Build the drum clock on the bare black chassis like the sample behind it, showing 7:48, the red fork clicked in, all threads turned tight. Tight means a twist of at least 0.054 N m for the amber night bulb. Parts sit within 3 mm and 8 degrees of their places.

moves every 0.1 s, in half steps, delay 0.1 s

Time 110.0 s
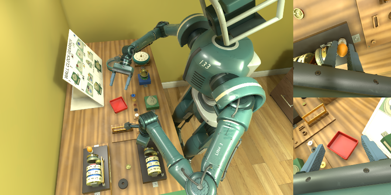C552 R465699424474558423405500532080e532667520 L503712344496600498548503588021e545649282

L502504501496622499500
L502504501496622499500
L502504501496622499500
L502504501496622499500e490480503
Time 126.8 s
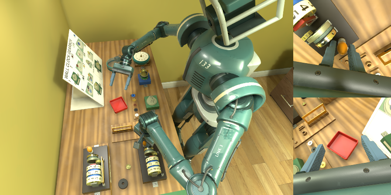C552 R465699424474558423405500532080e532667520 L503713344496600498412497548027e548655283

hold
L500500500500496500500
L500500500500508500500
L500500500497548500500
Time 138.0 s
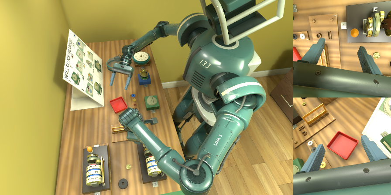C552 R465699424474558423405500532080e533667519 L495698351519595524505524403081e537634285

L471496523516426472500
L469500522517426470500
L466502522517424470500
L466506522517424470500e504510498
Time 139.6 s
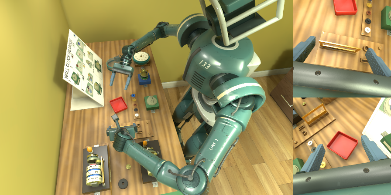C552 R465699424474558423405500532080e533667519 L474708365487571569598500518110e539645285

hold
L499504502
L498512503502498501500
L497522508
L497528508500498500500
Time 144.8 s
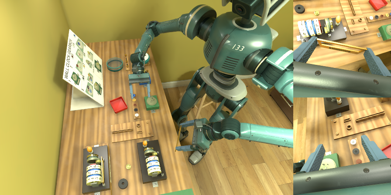C552 R497699406510558419401500488080e516667521 L540682338431571518526500597102e649625311

L493504492500494500500
L480510483500486500500
L462522467500474500500
L447530451500462500500
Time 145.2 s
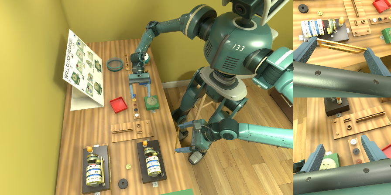C552 R497699406510558419401500488080e517667521 L536684335430570511516500599102e645626311

L438540439500456500500
L438546439500456500500
L453546453500464500500e443526503
L468538469500474500500e463522503
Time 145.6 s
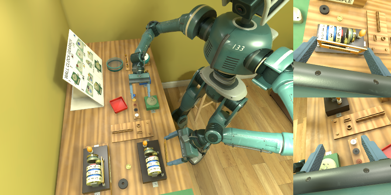C552 R497699406510558419401500488080e517668521 L525693323430571491487500599102e633632311

L485526484e478518503
L495514494e492508501
L501506498
L502504501
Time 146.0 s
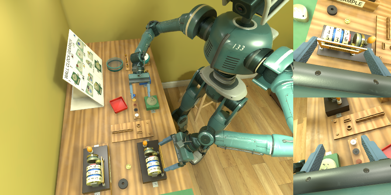C552 R497699406510558419401500488080e517667521 L523696321430571487482500598102e630634311

hold
hold
L498506499500498500500
L497516498499498502500
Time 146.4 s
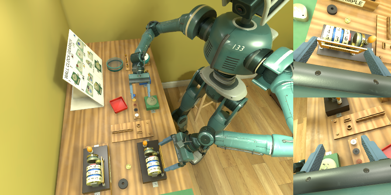C552 R497699406510558419401500488080e517668521 L523697321430571487482500598102e630634311

L497524498
L497524498499498502500
L497520498
L500516500
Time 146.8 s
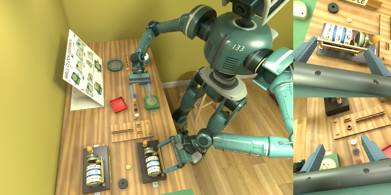C552 R497699406510558419401500488080e517668521 L522701321430570486480500598102e629637311

L500512500
L500508500
hold
hold
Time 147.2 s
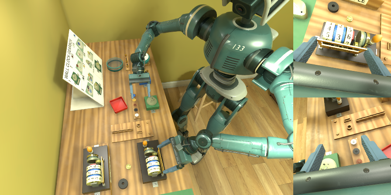C552 R497699406510558419401500488080e517667521 L522703321429569486480500598102e629638312

L500504500
L500500500
hold
L497502500
L498502499
L500502497
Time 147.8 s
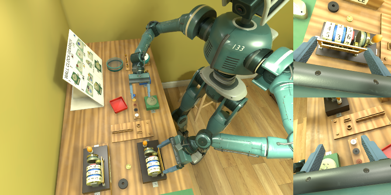C552 R497699406510558419401500488080e517668521 L522702321430570485480500598102e628638312

L502502497
L504502498
L504502501
L502502504
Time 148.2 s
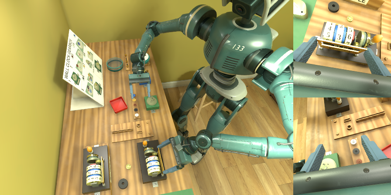C552 R497699406510558419401500488080e517668521 L522703320430570486480500598102e629638312

L500502503
L499504502
hold
L500502500
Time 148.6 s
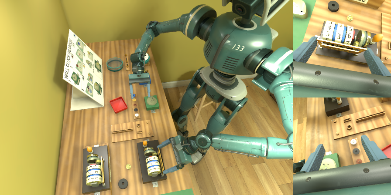C552 R497699406510558419401500488080e517668521 L522703321430570485480501598102e629639312

hold
hold
L500504500
L500512500
L500518500
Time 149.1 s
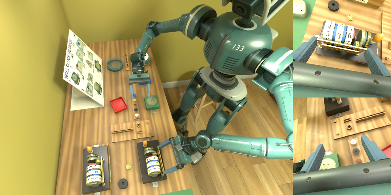C552 R497699406510558419401500488080e517668521 L522704321430570485480500598102e629639312

L500520500
L500516500
L500508500
hold
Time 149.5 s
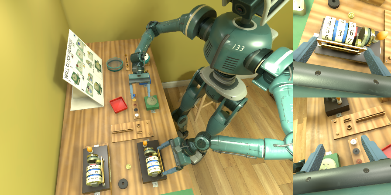C552 R497699406510558419401500488080e517668521 L522708321430570485480500598102e628641312

hold
L500502500500500500510
hold
hold
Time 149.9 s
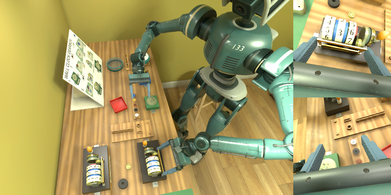C552 R497699406510558419401500488080e517668521 L522708321430570485480500598107e628642312

hold
hold
hold
hold
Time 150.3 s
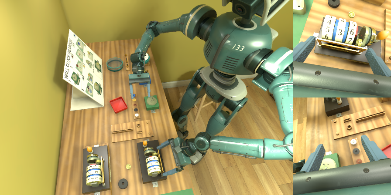C552 R497699406510558419401500488080e517668521 L522708321430570485480500598110e628642312

hold
L504492501
L510484503e510486497
L522472504e521480495
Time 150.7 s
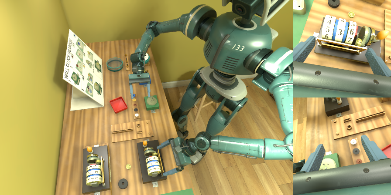C552 R497699406510558419401500488080e517667521 L523707321430570485480500598110e629641312

L536462509e538474493
L558454513499500502500
L577450520
L597452524498500503500
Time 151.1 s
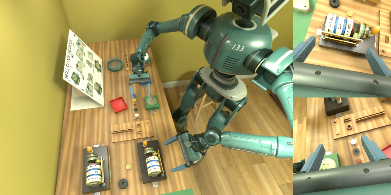C552 R497699406510558419401500488080e517668521 L532699323429569485480501598110e636637311

L609456528498500503500
L607462530498500503500
L594466527498500503500
L567476520498500503500
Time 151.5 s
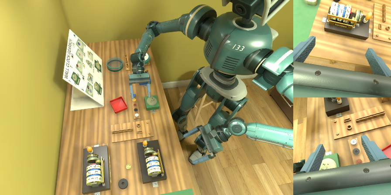C552 R497699406510558419401500488080e517668521 L556689330428567483480502598110e664634315

L542486511
L519494504
hold
hold
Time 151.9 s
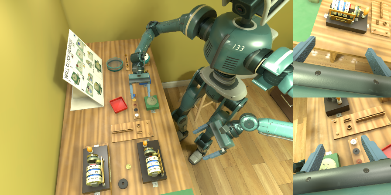C552 R497699406510558419401500488080e517668521 L561687331427566483480503598110e671633317

hold
hold
hold
hold
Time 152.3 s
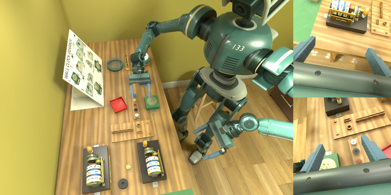C552 R497699406510558419401500488080e517668521 L561688331427566483480502598110e671633317

hold
hold
hold
hold
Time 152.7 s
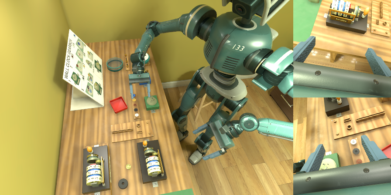C552 R497699406510558419401500488080e517668521 L561688331427566483480502598110e671633317

done
